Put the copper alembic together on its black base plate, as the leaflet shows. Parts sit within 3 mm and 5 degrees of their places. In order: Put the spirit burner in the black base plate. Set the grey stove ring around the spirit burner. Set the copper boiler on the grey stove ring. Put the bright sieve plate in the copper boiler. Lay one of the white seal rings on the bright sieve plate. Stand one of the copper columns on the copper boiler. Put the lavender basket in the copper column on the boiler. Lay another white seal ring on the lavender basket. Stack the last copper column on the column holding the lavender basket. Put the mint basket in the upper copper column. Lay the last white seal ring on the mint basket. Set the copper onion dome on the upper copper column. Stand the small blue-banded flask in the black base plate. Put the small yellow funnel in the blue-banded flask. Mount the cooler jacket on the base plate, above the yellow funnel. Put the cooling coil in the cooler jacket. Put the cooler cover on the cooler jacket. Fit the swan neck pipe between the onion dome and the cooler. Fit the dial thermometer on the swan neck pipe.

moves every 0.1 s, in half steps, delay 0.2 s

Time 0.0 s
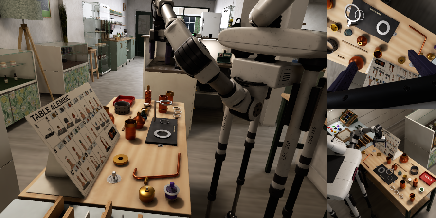C520 R497532490501600500558500418110e522516413

hold
R500496500
R500486500e500484500
R500470500e500468500
R500454500e500456500
R500446500e501452504
R500448500e501452504
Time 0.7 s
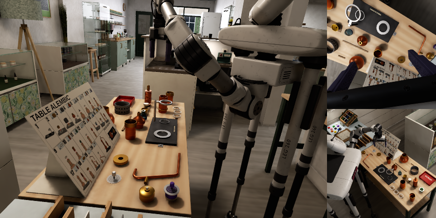C520 R497528490501600500558500418110e522511413

R500454500e501454502
R500458500e500458500
R500458500e500458500
R500458500e500458500
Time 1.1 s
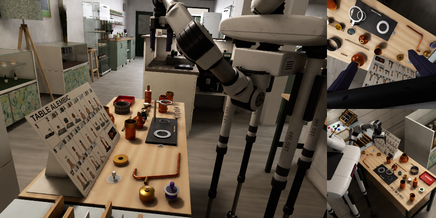C520 R497517490501600500558500418110e522502414

R500460500e499458498
R500458500e499456498
R500454500e500454500
R500456500e500456500
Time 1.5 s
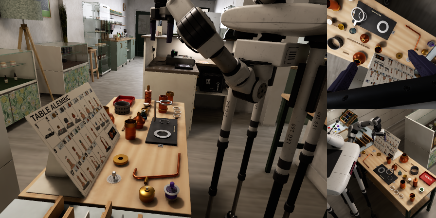C520 R497509490501600500558500418110e522493414

R500468500e498462497
R500484500e498476497
hold
hold
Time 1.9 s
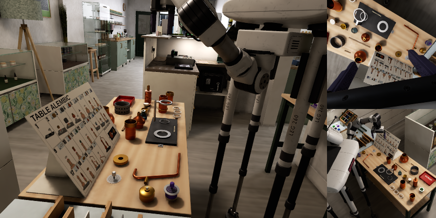C520 R497501490500600500558500418110e522486413

hold
hold
hold
B498499498
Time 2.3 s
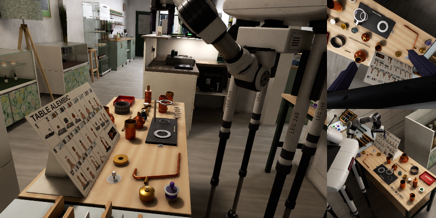C520 R497501490501600500558500418110e522486413

B492493489
B481484474
B469475459
B460469447
B455465440
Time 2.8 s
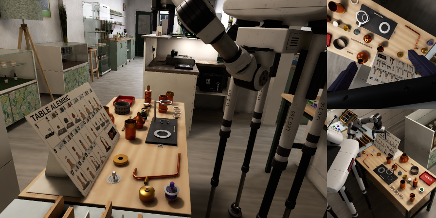C520 R499501501501600500554500416110e520486428

B453464438
B455465441
B460469448
B469476458
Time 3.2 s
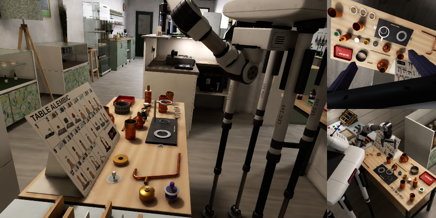C520 R512501551501600500538499407110e519486471

B480485473
B492494488
hold
hold
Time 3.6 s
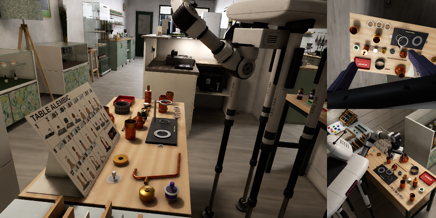C520 R522501573500600499529499404110e522486492

hold
hold
hold
hold
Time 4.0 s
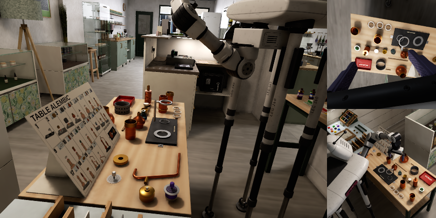C520 R522501572500600500530500404110e521486491

R500502497500500500460
R504510482500498500500
R508522460500496500500
R513536429500492500500
R517546411500492500500
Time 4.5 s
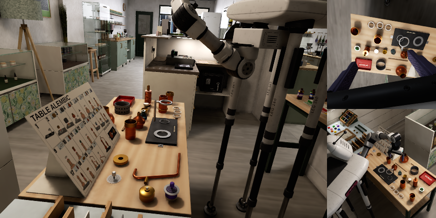C520 R522503570500600500530499405093e521487487

R520552399500490500500
R522554398500490500500e539534387
R521556396500490500500e559526383
R521554396500490500500e577518385
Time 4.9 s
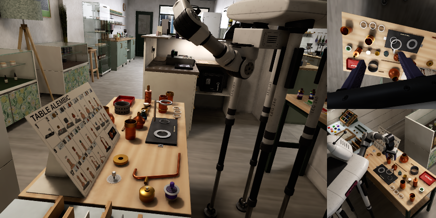C520 R525512552500600500536500407070e525495467

R521554396499490498500e582526391
R520554399499490498500e594524397
R520554399499490498500e605526404
R520554399500490500500e629516409
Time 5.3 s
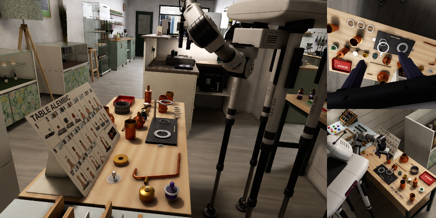C520 R529523531500600500542500409070e541500445

R519554397498490501500e640514420
R516556397498490501500e645514434
R511556396499490498500e637524447
R508556395499490498500e635524461
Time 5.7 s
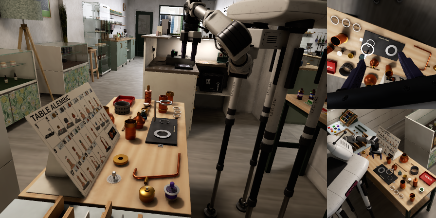C520 R533534510500600500548500413070e568504428

R504556396500490500500e634518477
R501556396498488501500e621520486
R495556398498488501500e597530491
R490556398500490500500e584520500
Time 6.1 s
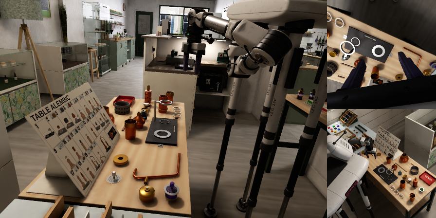C520 R534546489500600501554500416070e594508422

R485556397500490500500e568522502
R482556397497490500500e547528500
R476556399498490501500e529542496
R471556400498488501500
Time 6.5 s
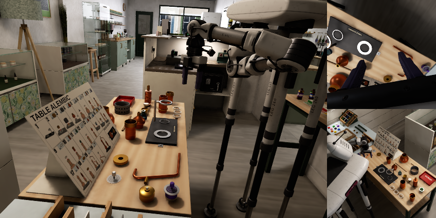C520 R531557469500600501561501420070e609514421

R467556400498488501500
R463556401498490501500
R457556403498490501500
R453554405500490500500
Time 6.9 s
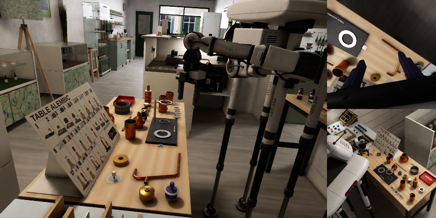C520 R526569449500600500566500425070e611522420

R450554408499490498500
R447554407498490501500
R447554407498490501500
R447554407498488501500
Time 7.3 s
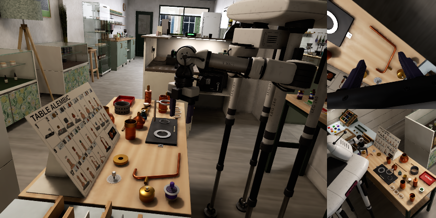C520 R517580430501600501571500430070e606528419

R447554407498488501500
R447556407498490501500
R449556409498490501500
R447554410498490501500
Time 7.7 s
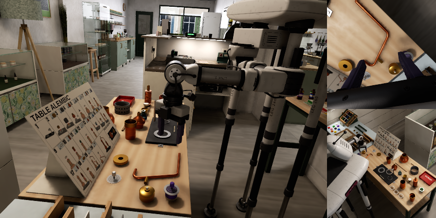C520 R507591411500600500576500435070e596534418

R447554410500490500500
R450554415500490500500
R464552440
R476546468498496501500
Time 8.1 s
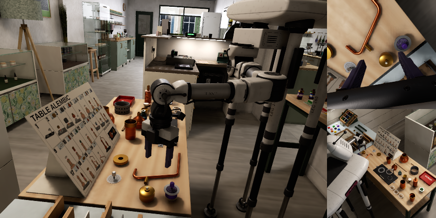C520 R497602393500600501580500440070e582539419

R486526491
R492510499
hold
hold
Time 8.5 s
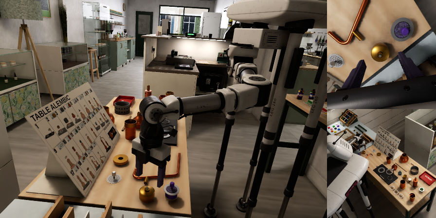C520 R494610386500600500582500442070e578542420

hold
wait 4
R497510500
R496522498
R494536499
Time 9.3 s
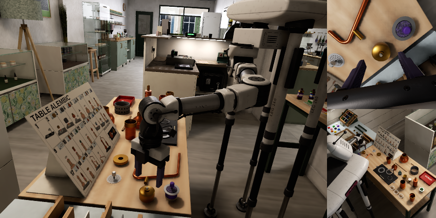C520 R493610386500600500582500443070e577543420

R496544498
R497546500
R499542498
R500534500
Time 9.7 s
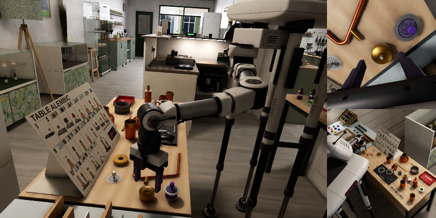C520 R492617386500600500582500443070e575547421

R500528500
hold
R500506500
R500500500
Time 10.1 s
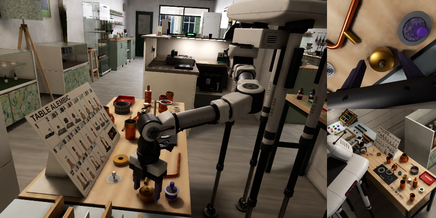C520 R492624386500600500582500443070e575549421

R500500500500500500474
hold
R500500500
hold
hold
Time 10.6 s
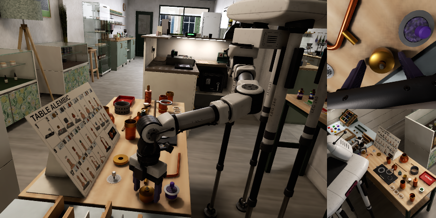C520 R492624386500600500582500442060e575549421

hold
hold
R500500500500500500493
R500500500500500500504
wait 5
R501480502
R503460510500502500500
R505452541500512500500
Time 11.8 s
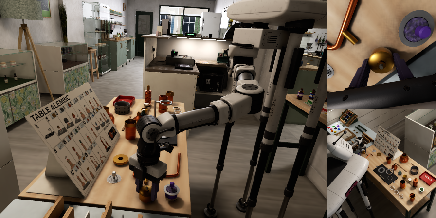C520 R492623386500600500582500442049e575549421

R506462577500522500500
R510478602500530500500e546492491
R512488612500532500500e541502495
R515496615500534500500e532504496
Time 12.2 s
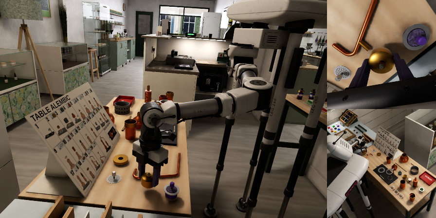C520 R494615399500600499574500433049e582545419

R512496615500534500500
R512498615502532499500
R512496615502532499500
R512496615502534499500
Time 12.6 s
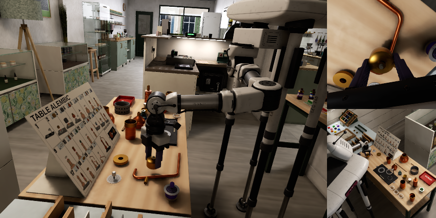C520 R497614422500600499557499418049e587545419

R512496615501534502500
R512496615501534502500
R512496615500532500500e480506502
R512496615502532499500
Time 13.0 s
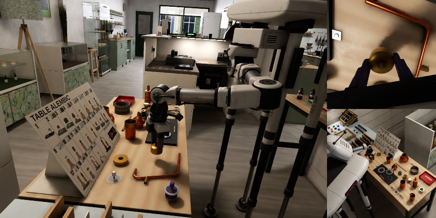C520 R500614444499600500536500407049e587544419

R511496613502534499500
R512496612500534500500
R514496614500532500500
R514498614500532500500e441506514
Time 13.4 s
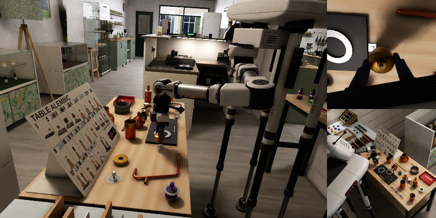C520 R502613467500600500514500401049e580544420

R512500605502530499500e440512516
R508512576502522499500e453514514
R503524545500512500500e470514510
R501522519500506500500e488512504
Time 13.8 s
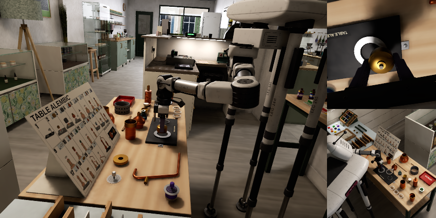C520 R505614488500600500493500400049e568546423

Re497508502
hold
hold
hold
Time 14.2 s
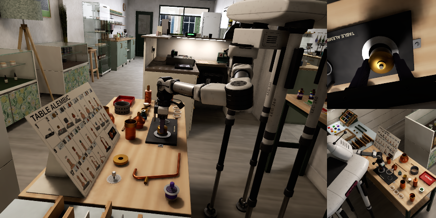C520 R505616490500600500491500400049e567547423

hold
R501504502
R502508503
R504514505
R502516503
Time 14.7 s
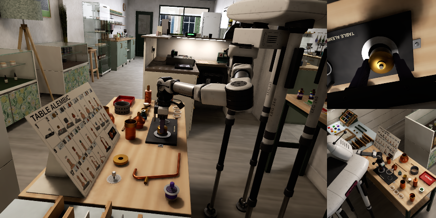C520 R506617490500600500491500400049e567548423

R501516502
R500514500500500500517
hold
hold
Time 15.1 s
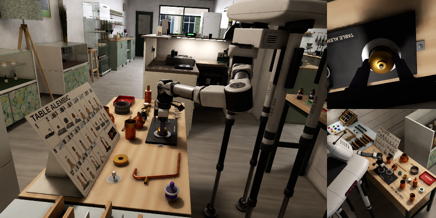C520 R506620490500600500491500400049e567549424

R500500500
hold
hold
hold
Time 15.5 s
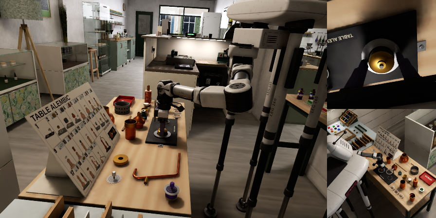C520 R506621490500600500491500400066e567550424

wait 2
R500478500
R498454501500500500540
R483430510500500500540
R465426523500500500540
R436446541500500500540e425484530
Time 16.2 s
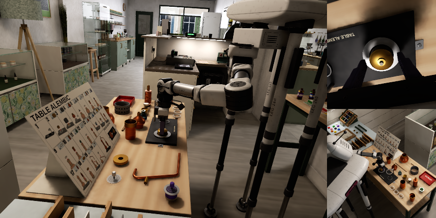C520 R506615491500600500491500400066e565545424

R414474555500500500540
R403492563
R401496565
R403494568
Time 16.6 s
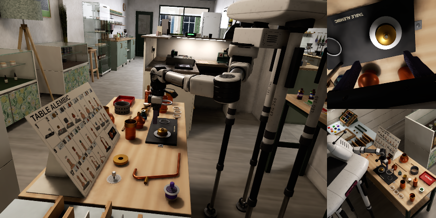C520 R490606501500600500491500400110e548543432

R407494573
R412494579
R417494583e421506585
R423494588e429504586
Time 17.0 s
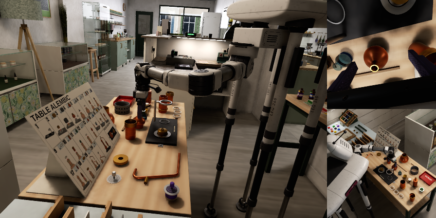C520 R473604514500600500491500400110e530542446

R429496593
R436494599501500502500
R444496603
R448496605500500500500
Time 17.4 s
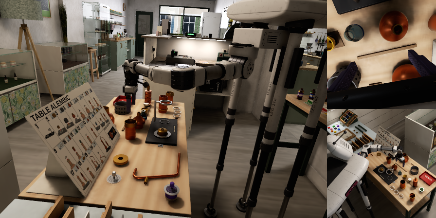C520 R458603532500600500491500400110e516542465

R452496607
R452496607
R456498599
R467512574
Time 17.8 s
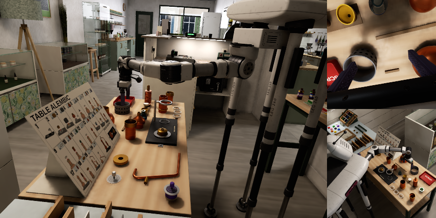C520 R447602556501600500491500400110e507541488

R480524544
R492522516
hold
R499502498
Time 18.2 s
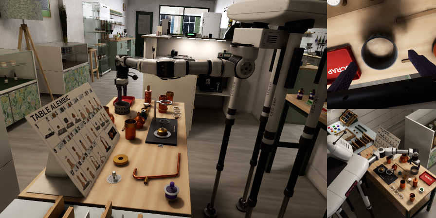C520 R443605567500600500491500400110e505542501

hold
hold
hold
R498512501
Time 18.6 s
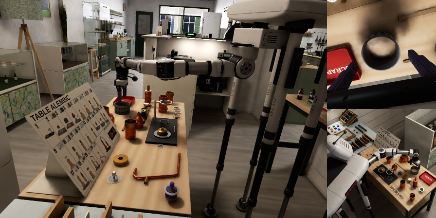C520 R443605567500600500491500400110e505542501

R497528502
R498544504
R498548501
R500542500
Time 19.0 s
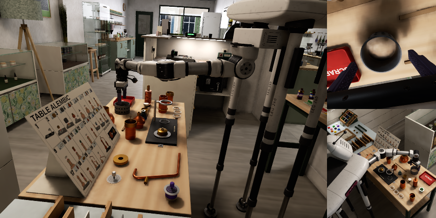C520 R442611567500600500491500400110e505544502

R500532500
R501518502
hold
R500500500
